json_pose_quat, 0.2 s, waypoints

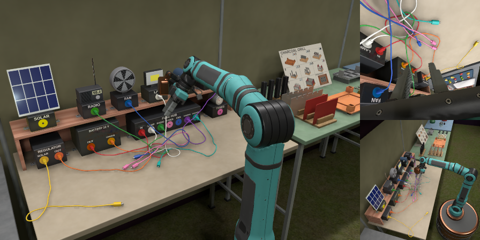R 610 143 221, 4 57 -82, -100 7 0, 34. Base. Camera -638 446 819, 86 -25 -45, -28 -96 -1
{"arm": {"position": [0.610, 0.143, 0.221], "rotation": [0.217, -0.650, 0.699, 0.205], "gripper": 0.034}, "base": [0.000, 0.000, 0.000]}

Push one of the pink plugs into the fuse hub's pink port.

{"arm": {"position": [0.601, 0.183, 0.183], "rotation": [0.211, -0.707, 0.629, 0.245]}}
